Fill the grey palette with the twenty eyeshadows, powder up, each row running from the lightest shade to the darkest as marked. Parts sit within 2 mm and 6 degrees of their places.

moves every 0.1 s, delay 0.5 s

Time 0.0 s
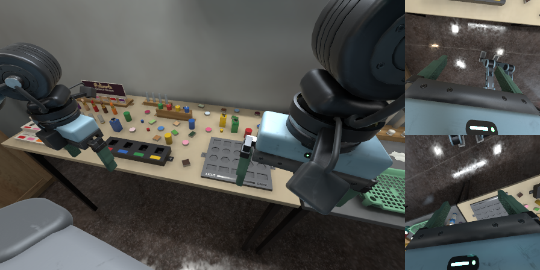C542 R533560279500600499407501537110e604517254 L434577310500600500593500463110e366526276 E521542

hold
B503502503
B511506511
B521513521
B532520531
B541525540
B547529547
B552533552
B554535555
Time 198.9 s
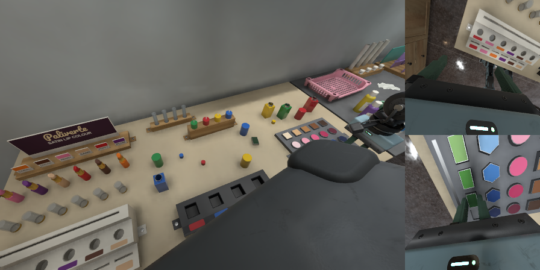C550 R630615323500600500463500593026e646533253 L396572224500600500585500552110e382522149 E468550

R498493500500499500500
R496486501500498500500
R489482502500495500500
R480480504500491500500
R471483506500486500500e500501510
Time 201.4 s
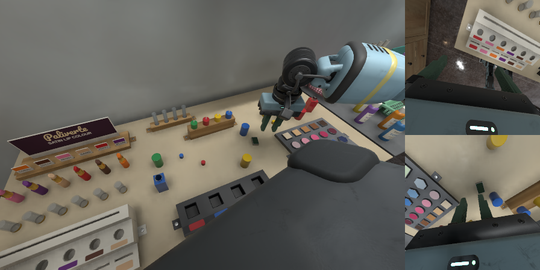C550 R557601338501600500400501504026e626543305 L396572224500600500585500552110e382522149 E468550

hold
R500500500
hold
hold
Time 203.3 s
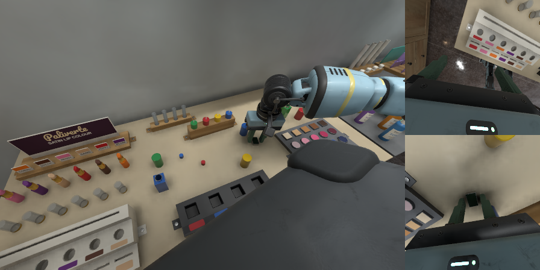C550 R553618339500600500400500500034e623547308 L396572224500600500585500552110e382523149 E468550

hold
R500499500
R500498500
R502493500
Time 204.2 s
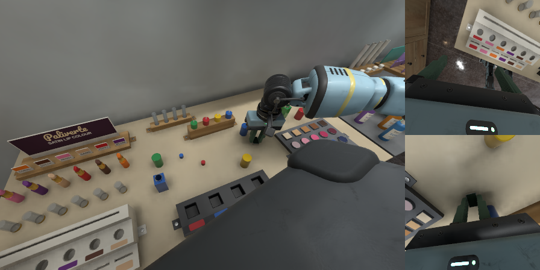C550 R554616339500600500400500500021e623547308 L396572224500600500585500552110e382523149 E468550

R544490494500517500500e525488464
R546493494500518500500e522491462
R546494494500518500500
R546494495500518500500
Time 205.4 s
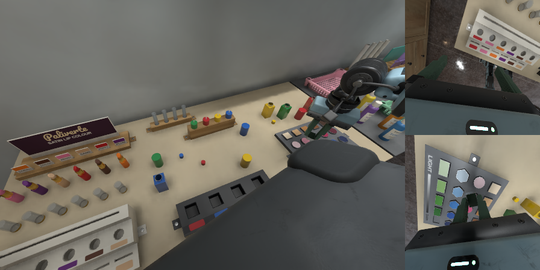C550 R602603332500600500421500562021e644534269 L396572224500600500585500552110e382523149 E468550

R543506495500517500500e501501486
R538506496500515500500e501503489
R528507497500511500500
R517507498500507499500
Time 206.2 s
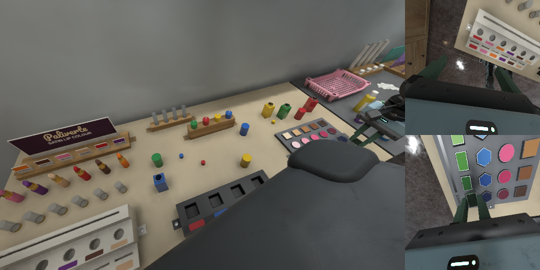C550 R638607327499600500460500592021e646532253 L396572224500600500585500552110e382523149 E468550

hold
hold
R500505500
R500511500
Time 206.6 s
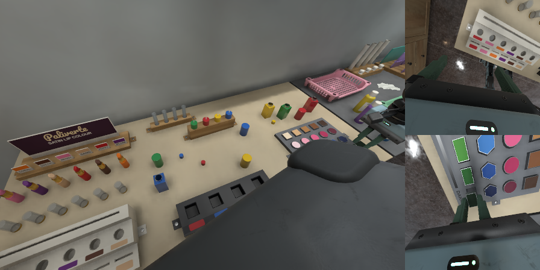C550 R640610327500600500463500593021e646532253 L396572224500600500585500552110e382523149 E468550

R500513501
R500511501
R500508500
R500505500
hold
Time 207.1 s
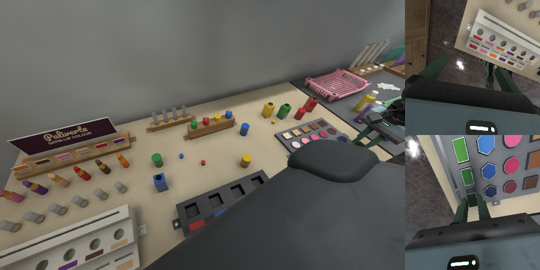C550 R640611327500600500463500593021e646532254 L396572224500600500585500552110e382523149 E468550

R500501500
hold
hold
R500501500500500500505
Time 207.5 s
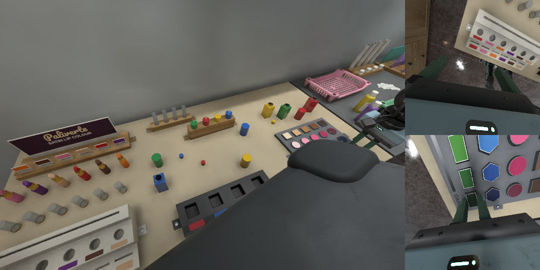C550 R640616327500600500463500593021e646533255 L396572224500600500585500552110e382523149 E468550

hold
hold
hold
R500500500
R500499500
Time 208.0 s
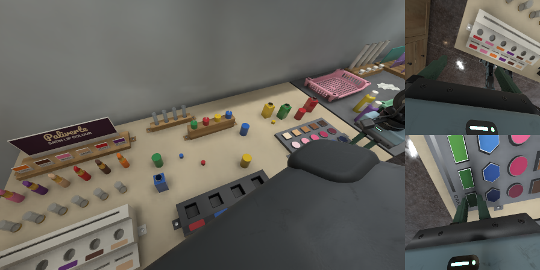C550 R640616327500600500463500593026e646533255 L396572224500600500585500552110e382523149 E468550

R500492500e500501497
R500482500e500499495
R500473500e500496493
R500467500e500494492
R500466499e500496492
R500470499
R500479500
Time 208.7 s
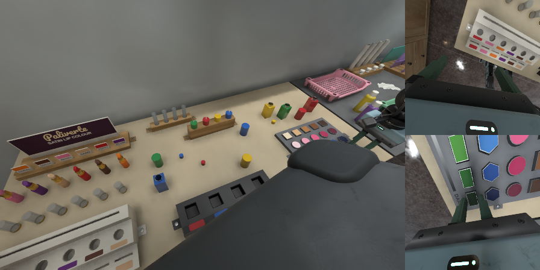C550 R640612327500600500463500593026e646532254 L396572224500600500585500552110e382522149 E468550

R500488500
hold
R500499500
hold
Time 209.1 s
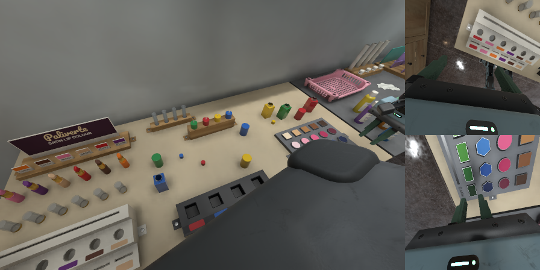C550 R640598327500600500463500593026e646531251 L396572224500600500585500552110e382523149 E468550

hold
hold
R499500500500500500540
R497499500500500500540
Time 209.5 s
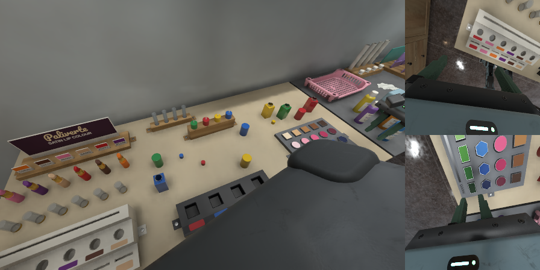C550 R640595327500600500463500593026e646530251 L396572224500600500585500552110e382523149 E468550

R490495500500500500540
R483491499500500500540
R476487498500500500538
R473485498
R471484499e500500504
R470484499e500501506
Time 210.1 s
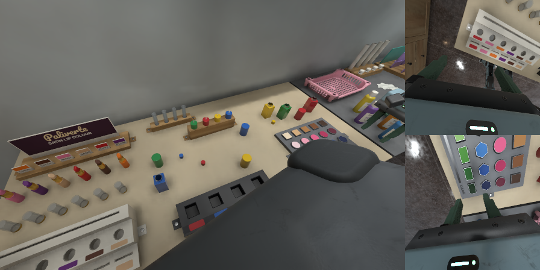C550 R638594327500600500463500593062e646529251 L396572224500600500585500552110e382523149 E468550

R470484498e500501506
R470485498
R470484499
R471484499
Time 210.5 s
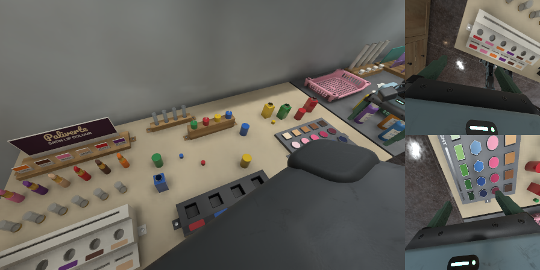C550 R627588327500600500463500593100e645528252 L396572224500600500585500552110e382523149 E468550

R470485498
R470485498
R471484498
R472485498
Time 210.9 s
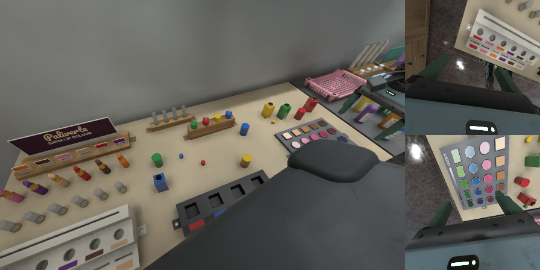C550 R614581326500600500463500593100e645528255 L396572224500600500585500552110e382523149 E468550

R475487499e497505520
R479489499
R487493500
R494497500
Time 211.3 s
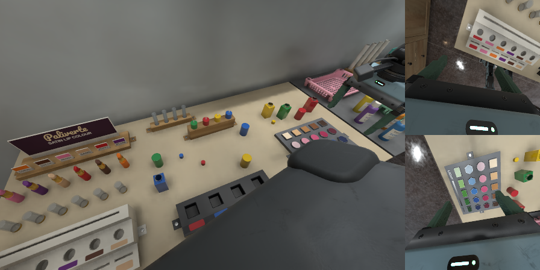C550 R601574326500600500463500593100e645527262 L396572224500600500585500552110e382523149 E468550

hold
hold
hold
hold
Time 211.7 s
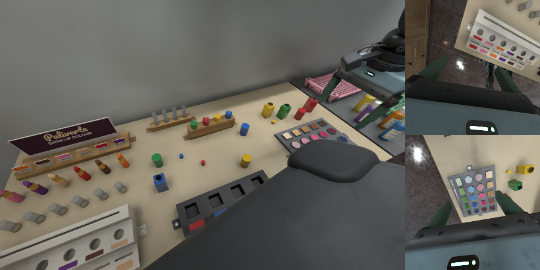C550 R593570325500600500463500593100e643529269 L396572224500600500585500552110e382523149 E468550

hold
hold
hold
hold
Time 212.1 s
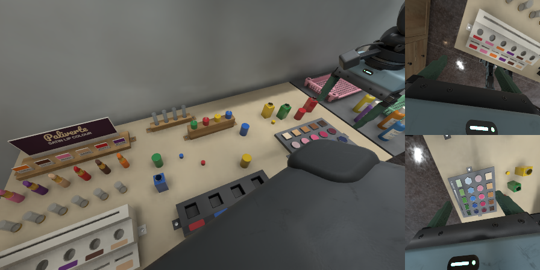C550 R592569325500600500463500593100e643529269 L396572224500600500585500552110e382523149 E468550

hold
hold
hold
hold
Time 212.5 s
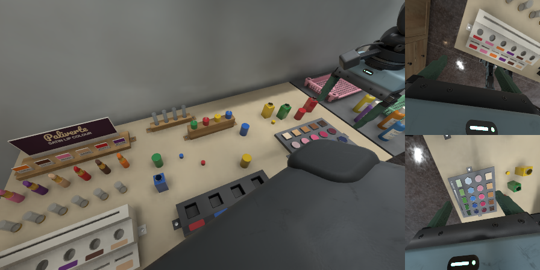C550 R592569325500600500463500593100e643529269 L396572224500600500585500552110e382523149 E468550

done
